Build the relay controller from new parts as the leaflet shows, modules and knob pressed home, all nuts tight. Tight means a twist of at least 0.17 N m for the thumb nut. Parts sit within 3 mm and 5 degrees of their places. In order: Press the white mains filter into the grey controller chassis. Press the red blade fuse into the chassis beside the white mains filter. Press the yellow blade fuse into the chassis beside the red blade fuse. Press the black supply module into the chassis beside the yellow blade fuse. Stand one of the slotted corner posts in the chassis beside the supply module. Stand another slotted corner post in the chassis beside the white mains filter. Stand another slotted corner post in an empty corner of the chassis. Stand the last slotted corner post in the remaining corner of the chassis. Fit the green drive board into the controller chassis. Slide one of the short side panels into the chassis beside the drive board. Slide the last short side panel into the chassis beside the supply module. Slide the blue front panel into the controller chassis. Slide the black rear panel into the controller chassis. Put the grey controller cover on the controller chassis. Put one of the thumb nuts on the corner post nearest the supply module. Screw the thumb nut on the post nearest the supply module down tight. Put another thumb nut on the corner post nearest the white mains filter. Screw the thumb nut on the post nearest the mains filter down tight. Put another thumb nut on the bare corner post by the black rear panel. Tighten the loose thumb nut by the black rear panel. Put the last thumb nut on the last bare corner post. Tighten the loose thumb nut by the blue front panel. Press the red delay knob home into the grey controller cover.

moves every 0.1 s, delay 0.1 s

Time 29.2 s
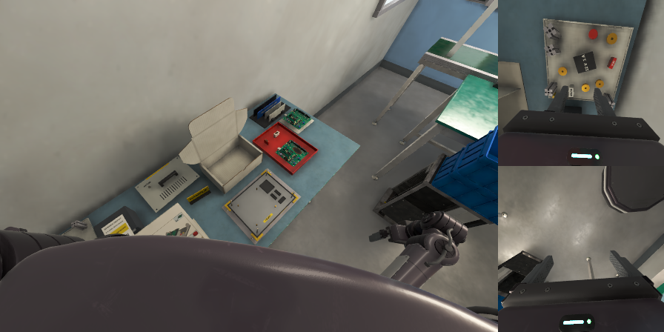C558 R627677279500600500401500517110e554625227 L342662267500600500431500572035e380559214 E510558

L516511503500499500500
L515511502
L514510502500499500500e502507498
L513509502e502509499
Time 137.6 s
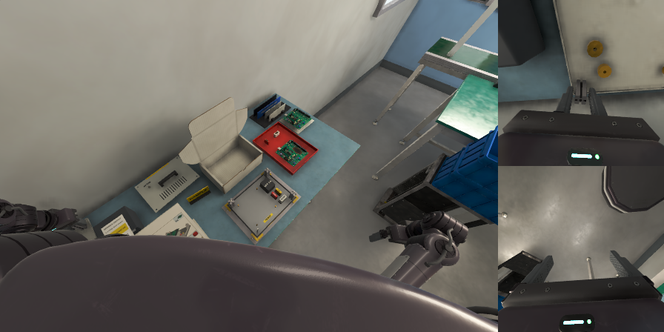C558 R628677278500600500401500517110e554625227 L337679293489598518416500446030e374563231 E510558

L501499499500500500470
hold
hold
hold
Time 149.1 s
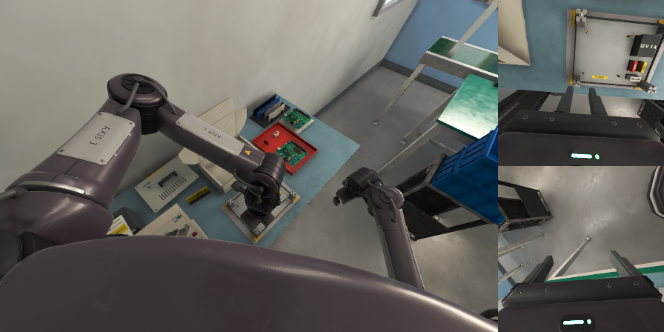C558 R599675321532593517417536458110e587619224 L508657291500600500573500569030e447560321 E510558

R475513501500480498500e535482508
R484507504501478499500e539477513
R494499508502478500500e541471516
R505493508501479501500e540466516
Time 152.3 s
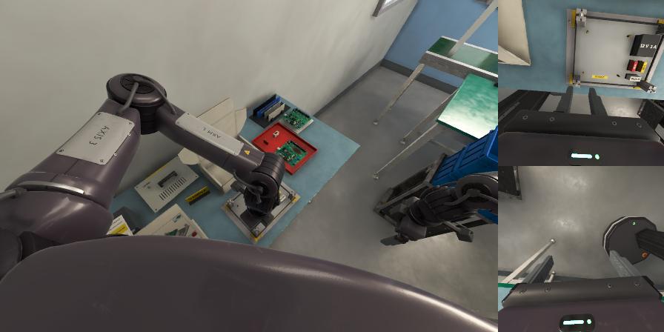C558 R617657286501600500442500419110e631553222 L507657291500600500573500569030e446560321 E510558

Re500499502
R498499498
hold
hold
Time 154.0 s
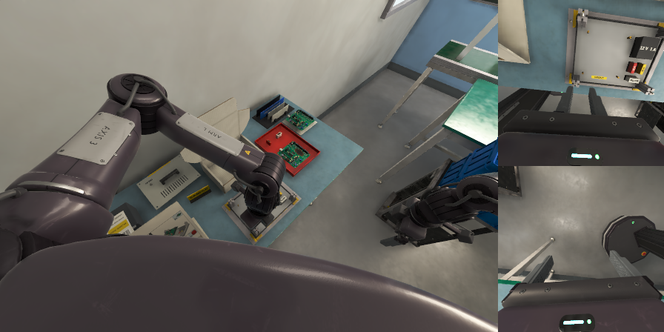C558 R617657286500600500441500419110e632553224 L508657292500600500573500569030e447560320 E510558

B505473542
B506470549
B507467554
B508463559
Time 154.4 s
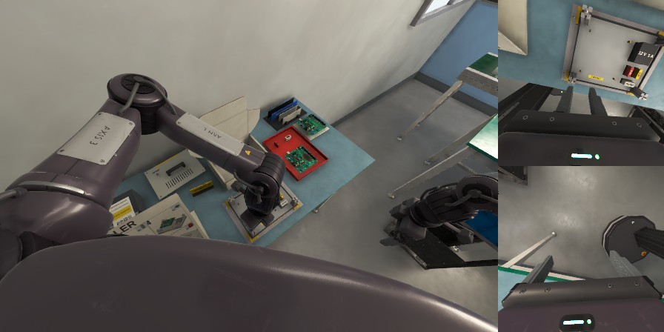C558 R617657286500600500441500419110e633553226 L508657292500600500573500569030e446560320 E510558

B509460564
B510458569
B510456572
B510454575
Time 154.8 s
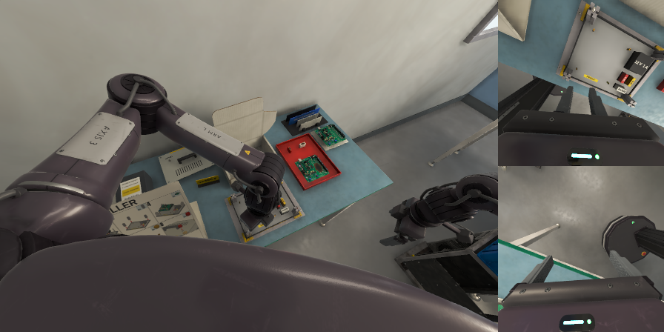C558 R617657286500600500441500419110e633553227 L508657292500600500573500569030e446560320 E510558

B511452577
B512451580
B512450581
B511450582
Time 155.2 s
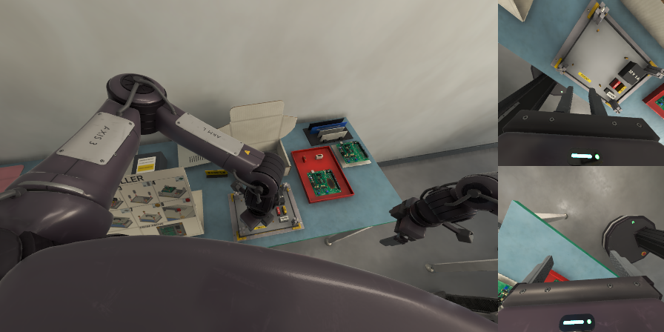C558 R617657286500600500441500419110e634553227 L507657292500600500573500569030e446560320 E510558

B511450582
B512450582
B512450580
B511452578
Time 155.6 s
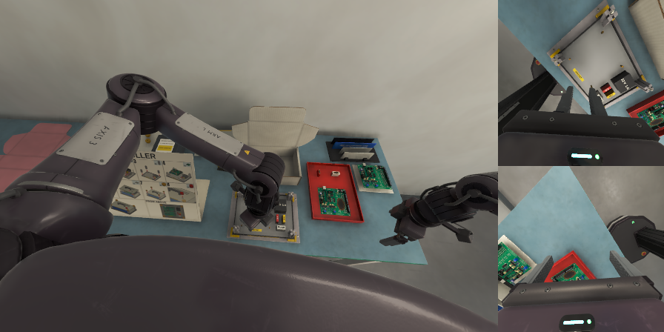C558 R617657286500600500441500419110e634553227 L507657292500600500573500569030e446560320 E510558

B511454576
B510455573
B509457569
B509460565
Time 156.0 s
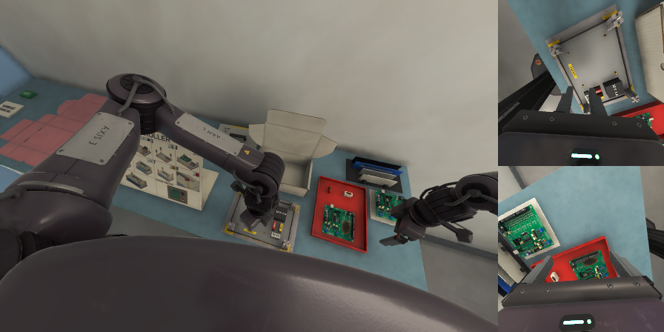C558 R616657286500600500441500419110e633553226 L507657292500600500573500569030e445560320 E510558

B508463560
B507466555
B506469550
B506473544
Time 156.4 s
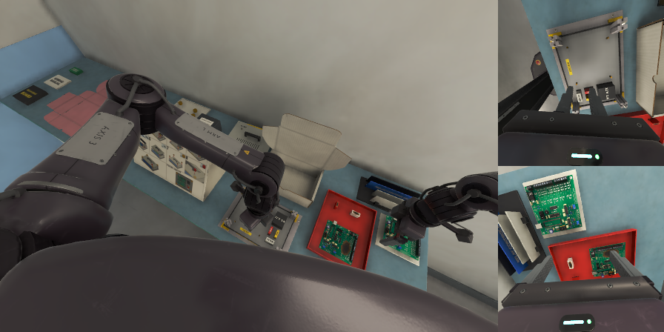C558 R616657286500600500441500419110e632553225 L507657292500600500573500569030e445560320 E510558

B504477538
B503481531
B503485524
B502489517
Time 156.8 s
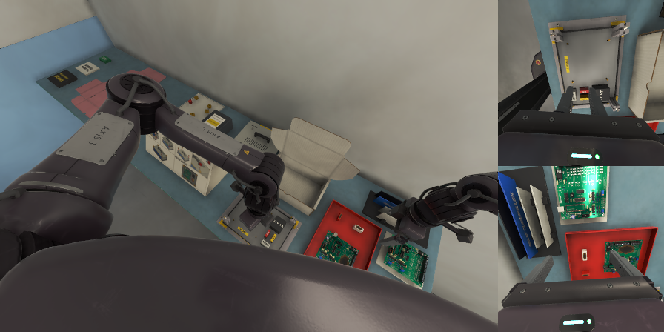C558 R616657286500600500441500419110e631553223 L507657291500600500573500569030e445560321 E510558

B501494510
hold
hold
R501500496 L493499500
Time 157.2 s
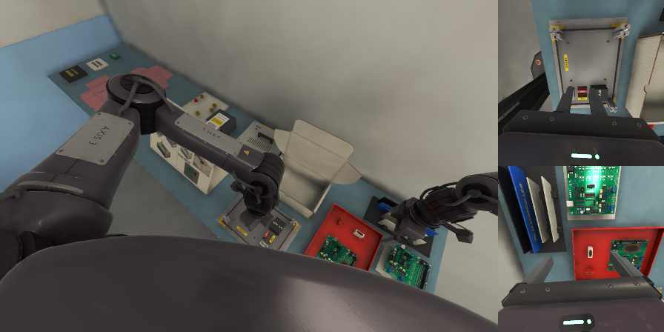C558 R616657286500600500441500419110e630553222 L507657291500600500573500569030e445560321 E510558

R505502491500501500500 L486499501
R510504484 L475499503
R515506478500502500500 L464498506
R520508469 L451497508
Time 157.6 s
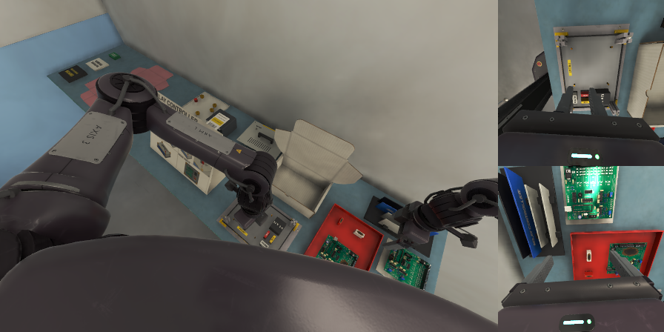C558 R620658281500600500440500420110e630553216 L499656293500600500573500569030e434558320 E510558

R524510463500501500500 L441497508
R525511461501502499500 L438497509e436486477
R525513462 L438498510e435485469
R520517471500501500500 L438497510
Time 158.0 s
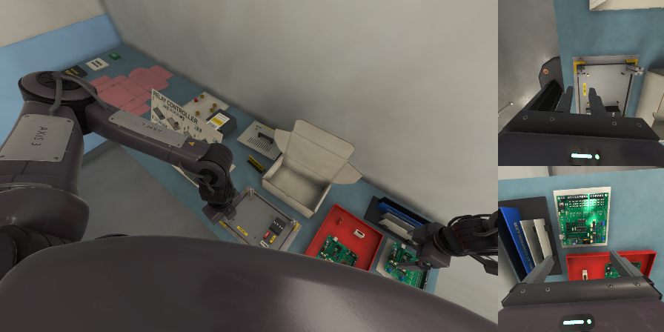C558 R631663266500600500438500421110e627552203 L474655297500600500573500569030e406553310 E510558

R513519482500502500500 L438497510
R505516492 L438498510
R501511497 L437498510
R499505499 L437497510
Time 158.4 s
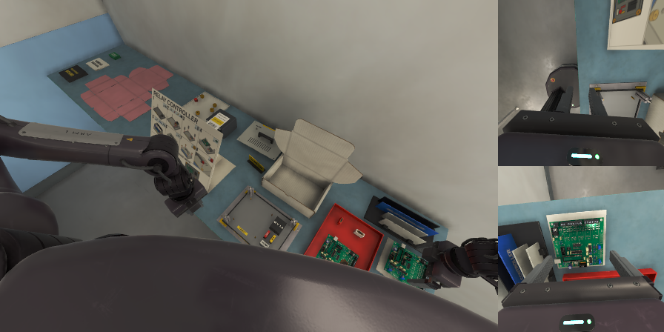C558 R636671259500600500437500422110e628551204 L447654302501600500573500569030e380551284 E510558

L440497509
L448498507
L458498506
L471499505
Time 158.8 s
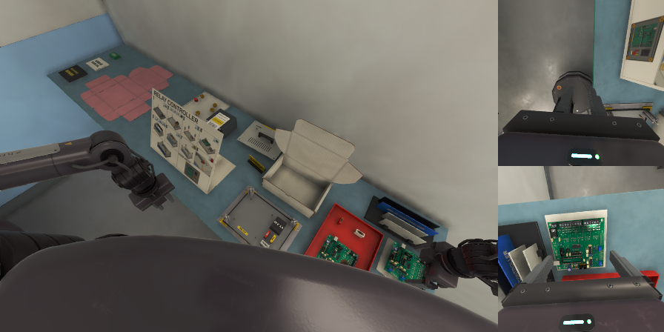C558 R637672259500600500437500423110e628552205 L423653306501600500572500569030e372553261 E510558

L483499503
L492499501
hold
hold
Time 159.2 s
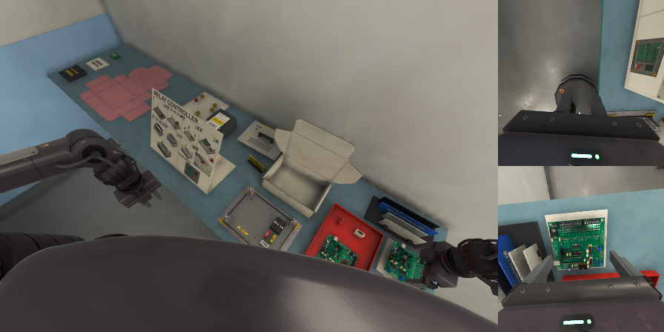C558 R637672259500600500437500422110e628552204 L417652307500600500573500569030e371553257 E510558

hold
hold
hold
R500500500
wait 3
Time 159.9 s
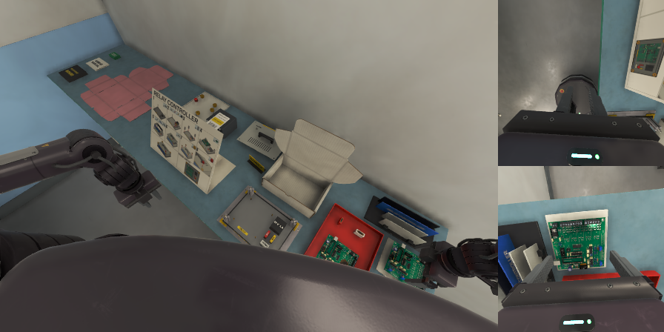C558 R637672259500600500437500422110e628552205 L417652307500600500573500569030e371553258 E510558

R500503499
R501508499500501500500
R501514499
R500518499
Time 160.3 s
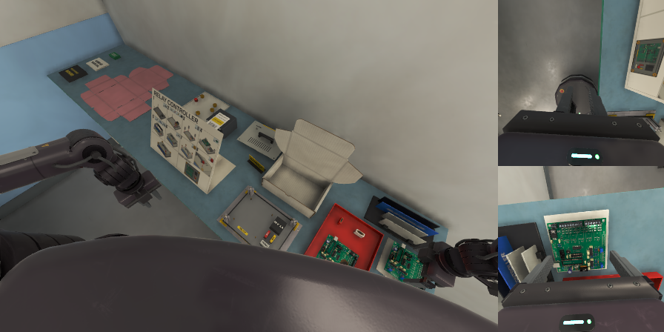C558 R637675259500600500436500423110e629552208 L417652307500600500573500569030e371553258 E510558

R499516500
R499510499
R500504499
hold
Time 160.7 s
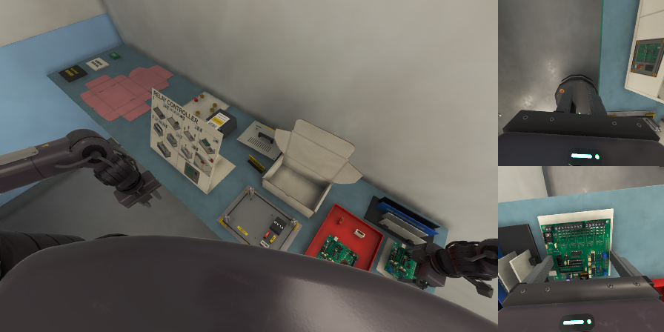C558 R637681259500600500436500423110e630553212 L417652307500600500573500569030e371553257 E510558

R499499499
R499500499500500500460
R500500499500500500460
R500499499500500500460
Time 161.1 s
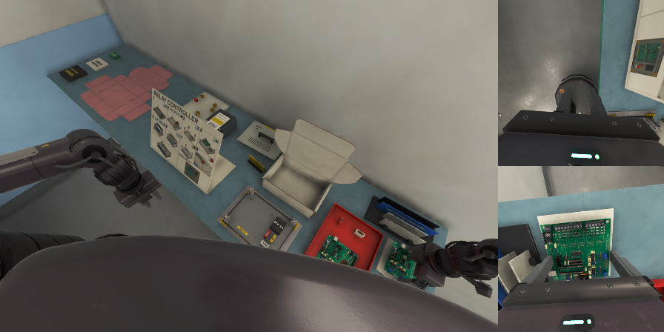C558 R637681259500600500436500423110e630553212 L417652307500600500573500569030e371553258 E510558

hold
hold
R499499500500500500460
R499499500500500500490
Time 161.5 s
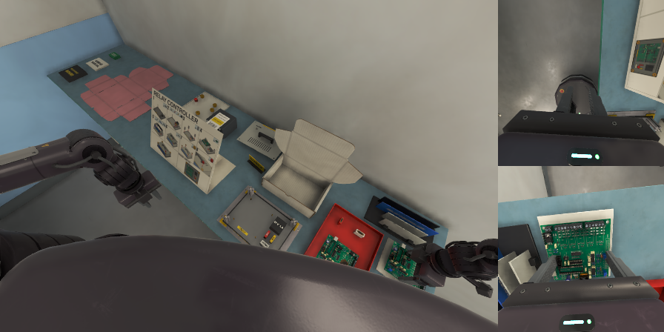C558 R637681259500600500436500423094e630553212 L417652307500600500573500569030e371553258 E510558

R500499500500500500490
R500499499500500500490
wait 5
R499498499
R499496499
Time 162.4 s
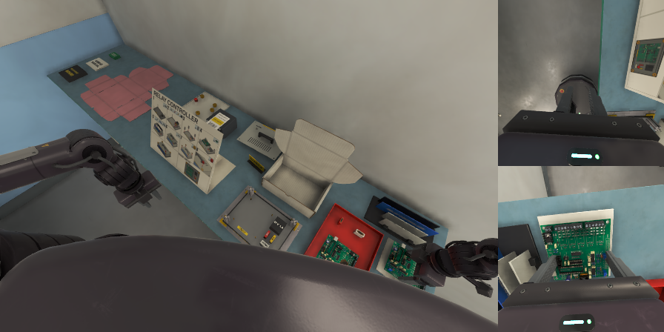C558 R637681259500600500436500423094e630553212 L417652307500600500573500569030e371553258 E510558

R500492500e500497497
R500486500e500495493
R499475499e497494484
R498464499e493493475
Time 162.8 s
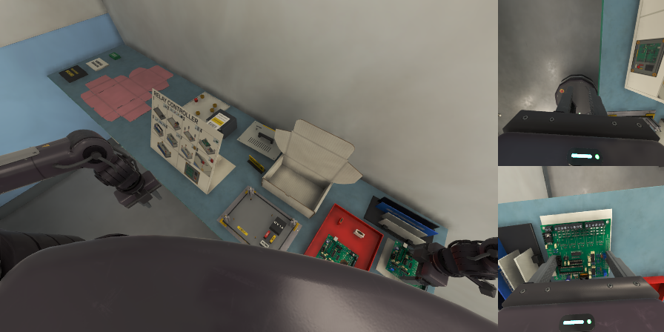C558 R637676259500600500436500423094e629551208 L417653307500600500573500569030e371553258 E510558

R491457502e492493475 Le500500502
R481455505
R466465510
R453478515
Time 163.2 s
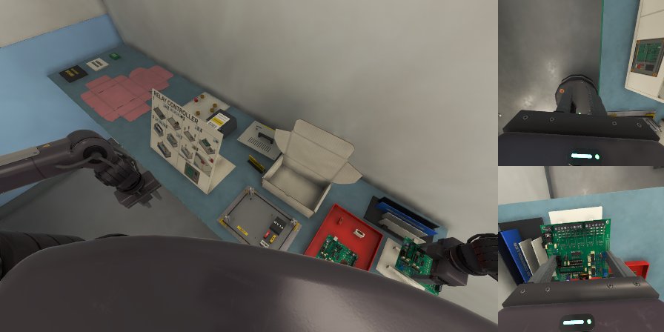C558 R631658261500600500436500423094e626549199 L417653307500600500573500569030e371553258 E510558

R446490518
R443498518
R443501517
R443501517
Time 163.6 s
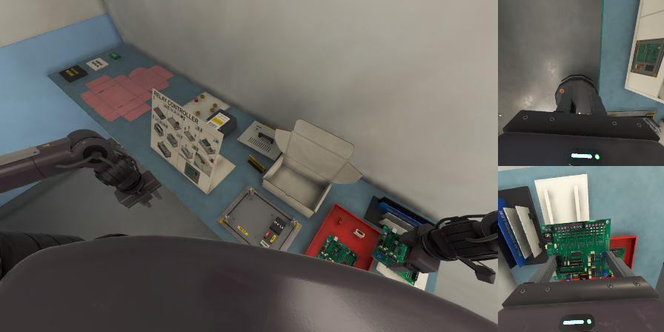C558 R608655269501600500436500423094e630551210 L417653307500600500573500569030e371553258 E510558

R443500517
R443500517
R443501517e499512565
R444501517e492510570
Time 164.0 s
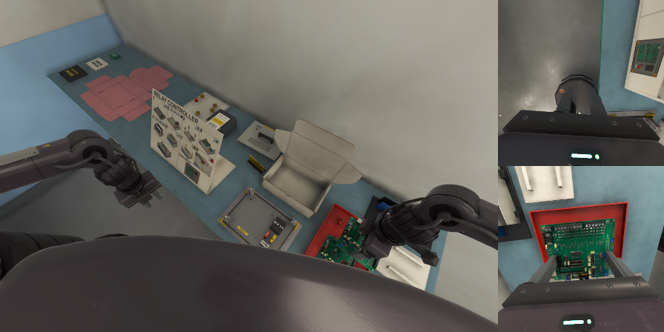C558 R582655277500600500436500423094e631556235 L417653307500600500573500569030e371553258 E510558

R444500518
R443501516
R443501516
R443501517e459505565
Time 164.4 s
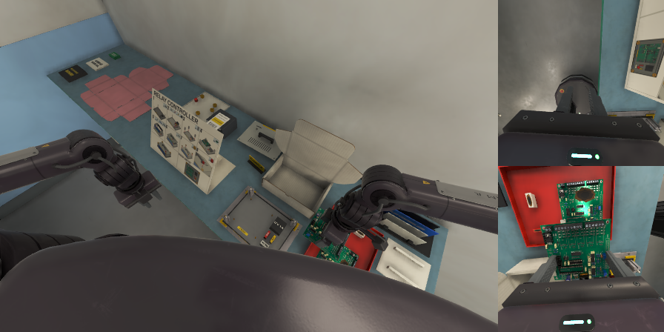C558 R558656285501600500436500423094e620563265 L417653307500600500573500569030e372553257 E510558

R443501517e451492564
R444500518e445492555
R444500517e444493545
R444501516e444495536
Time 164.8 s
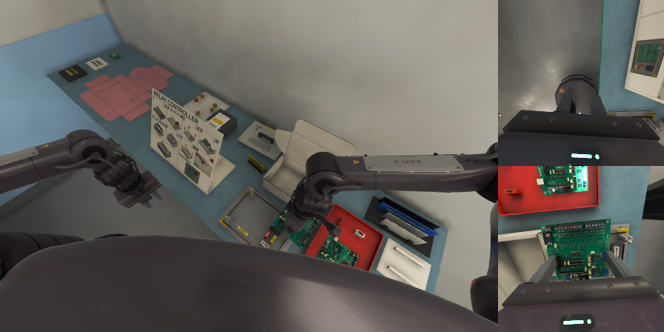C558 R533656293501600500436500423094e597560290 L417653307500600500573500569030e372553257 E510558

R446505516e444503527
R450510515e448509519
R460519512
R472527508
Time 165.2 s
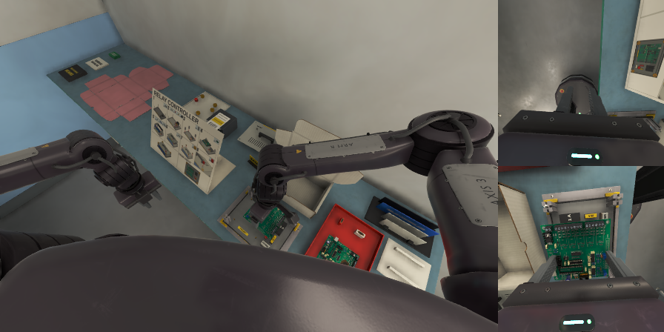C558 R510660300501600500436500423094e575563299 L417653307500600500573500569030e372553257 E510558

R485531504
R494531501
R499524500e495520495
R501514499e498513496
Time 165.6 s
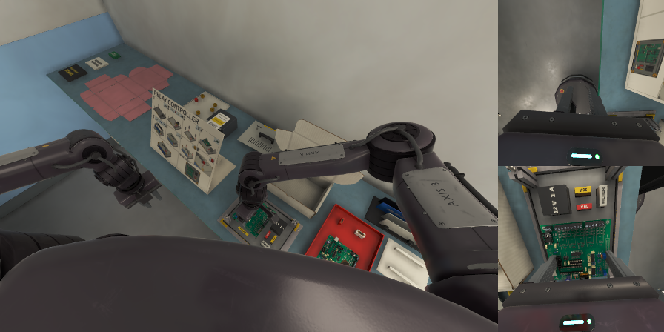C558 R503674302500600500436500423094e569572298 L418653307500600500573500569030e372553257 E510558

R501506499
hold
R501499499
hold
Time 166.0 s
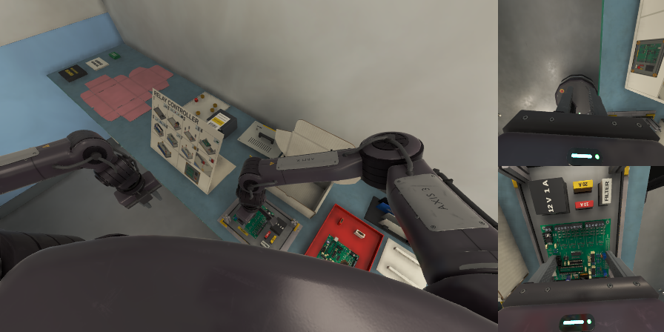C558 R503677302500600500436500423094e569574297 L417653307500600500573500569030e372553257 E510558

hold
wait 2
R502499498
hold
hold
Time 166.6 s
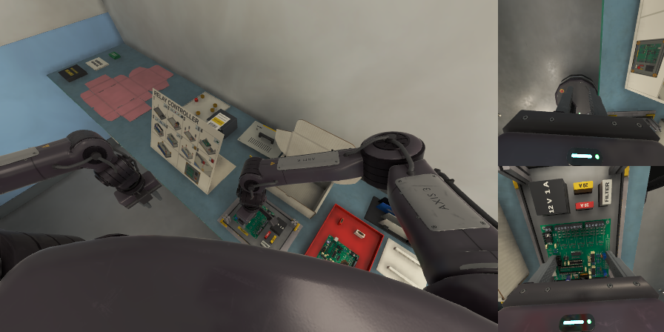C558 R504677302500600500436500423094e569574297 L417653307500600500573500569030e372553257 E510558

hold
R501501500
R502504500500501500500
R501505500
R501505500
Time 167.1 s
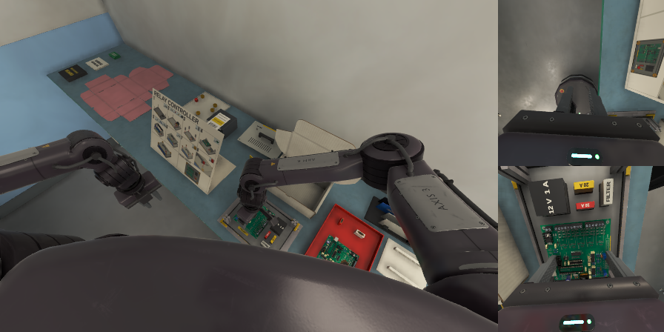C558 R504679303500600500435500424094e569574297 L417653307500600500573500569030e372553257 E510558

R501504499
R501504499
hold
hold
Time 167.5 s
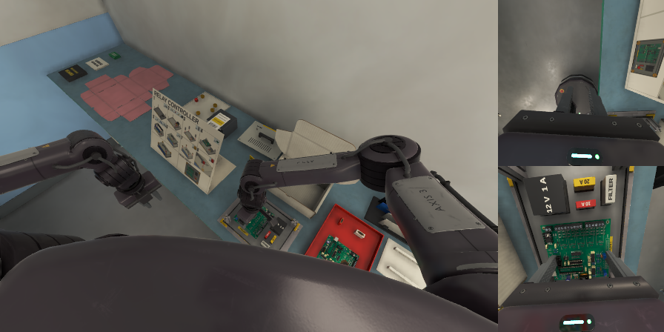C558 R504680303500600500436500423094e568575297 L417653307500600500573500569030e372553257 E510558

hold
hold
hold
R502500499500500500511
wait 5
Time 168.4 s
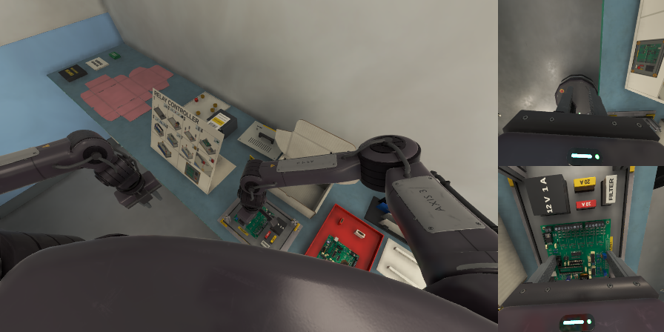C558 R504680303501600500436500423105e569575297 L417653307500600500573500569030e372553257 E510558

R500499498
R500497498
R500494499
R500490499
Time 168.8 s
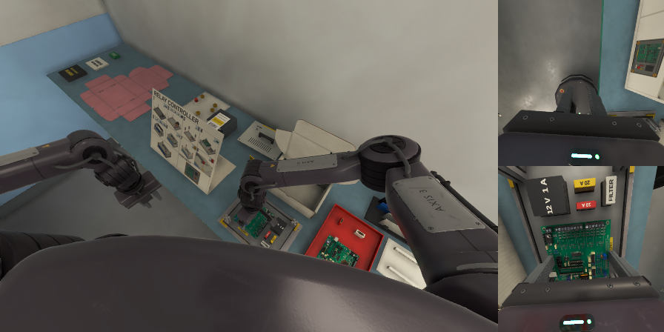C558 R504680302500600500436500423105e569575297 L417653307500600500573500569030e372553257 E510558

R501484499
R504473499
R510463498500500500460e514478504
R525463496500500500460e527475500
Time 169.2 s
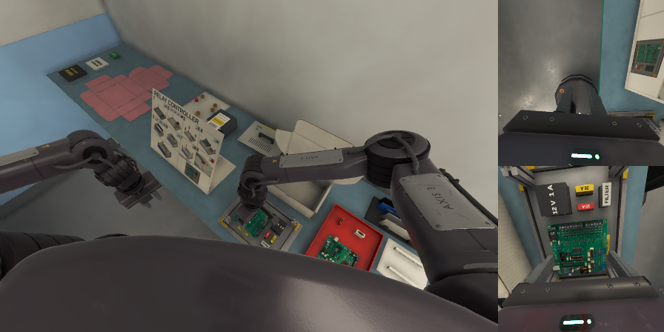C558 R505670302500600500436500423105e573569298 L417653307500600500573500569030e372553257 E510558

R542470495500499500460
R554483494
R560495493500500500460
R561500493500500500460e551489472
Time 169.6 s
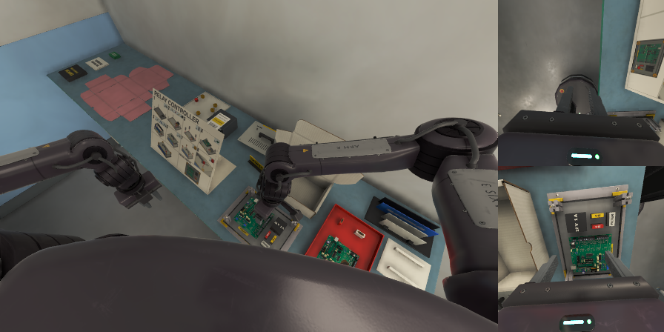C558 R524660301500600500436500423076e595562291 L417653307500600500573500569030e372553257 E510558

R560501493500499500460e549488467
R560501493500499500460e545489462
R560500493500500500460e541488458
R561500493500500500460
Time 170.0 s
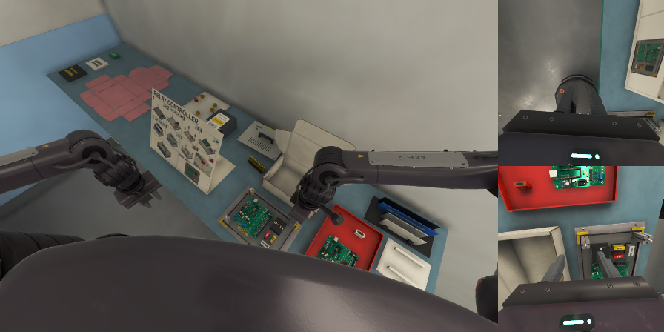C558 R551660298500600500437500422048e615556274 L417653307500600500573500569030e372553257 E510558

R561501493500500500473
R561501493
R561501493500499499500
R561501493
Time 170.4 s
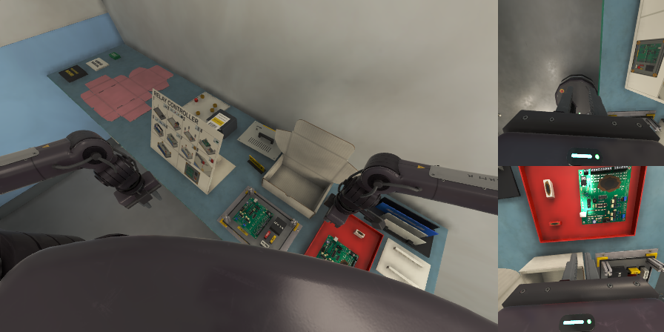C558 R577661295499600500437500422014e628554252 L417653307500600500573500569030e371553257 E510558

R561500493
R560500494
R560501494
R560501493500499500500
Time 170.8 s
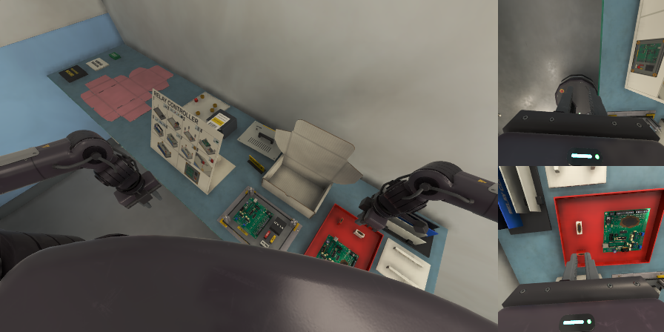C558 R604661293500600500437500422014e631553234 L417653307500600500573500569030e371553257 E510558

R560500493
R559500494
R556501494
R545507495
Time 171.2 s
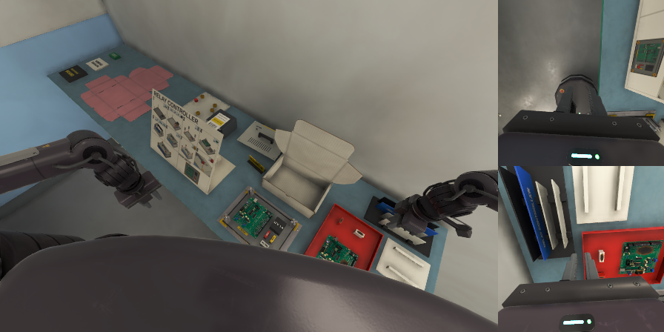C558 R631662290499600500438499421014e632553227 L417653307500600500573500569030e371553258 E510558

R532513496500499499500
R517514497
R505511499 L499500499
R500506499
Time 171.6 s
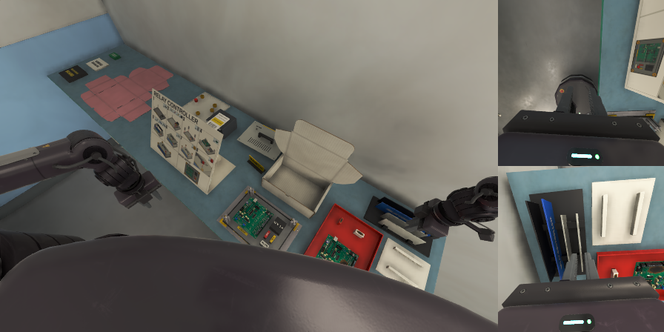C558 R643667289500600500439500421014e631554230 L417653307500600500573500569030e371553257 E510558

hold
hold
hold
hold
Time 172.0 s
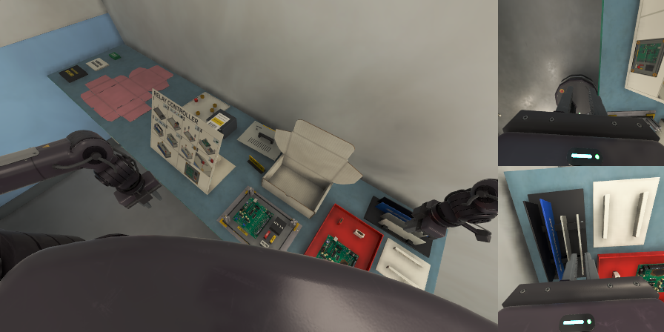C558 R643668289500600500439500421014e631554230 L417653307500600500573500569030e371553257 E510558

hold
R498500500
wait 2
R499499500
hold
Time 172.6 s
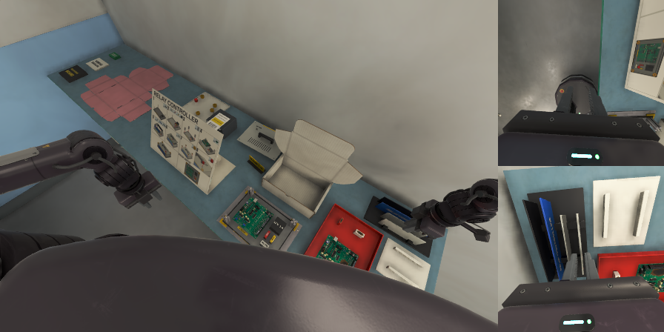C558 R642668289500600500439500421014e631554230 L417653307500600500573500569030e371553257 E510558

hold
R500503499
R500508499
R499515499
